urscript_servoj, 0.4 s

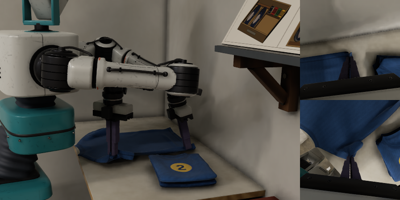R joints 85 25 -96 131 -99 86 74, 273 -61 56, 0 0 -100, 53 -85 -1, 4. L joints 94 -7 -116 56 97 -60 51, 583 -61 26, 25 -6 -97, -23 -97 0, 4. Torso joints 338. Base. Camera -223 -1137 489, 50 84 -21, 86 -51 2
servoj([1.4892, 0.4387, -1.6840, 2.2819, -1.7211, 1.5028, 1.2959]) # right
rq_move(247) # right
servoj([1.6332, -0.1158, -2.0325, 0.9855, 1.6848, -1.0492, 0.8815]) # left
rq_move(247) # left
set_torso([0.338])
set_base([0.000, 0.000, 0.0000])

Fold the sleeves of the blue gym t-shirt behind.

servoj([1.5154, 0.3634, -1.6171, 2.2648, -1.6492, 1.5487, 1.5620]) # right
rq_move(253) # right
servoj([1.6469, -0.0972, -2.0257, 1.0036, 1.6862, -1.0585, 0.8852]) # left
rq_move(255) # left
